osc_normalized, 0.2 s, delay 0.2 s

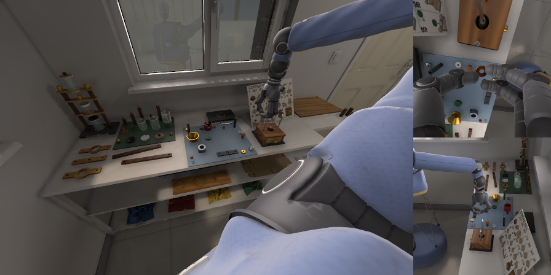R 421 -741 204, 0 2 -100, -92 38 1, 6, tips 0 -17 159, 15 14 161, -15 8 159. Base. Camera 116 -63 629, 57 -48 -66, -65 -76 0

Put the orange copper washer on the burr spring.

[-0.060, -0.223, 0.045, -0.005, -0.006, -0.075, 1.00, 0.000, 0.000, 0.000, 0.000, 0.000, 0.000, 0.000, 0.000, 0.000, 0.000, 0.000, 0.000]
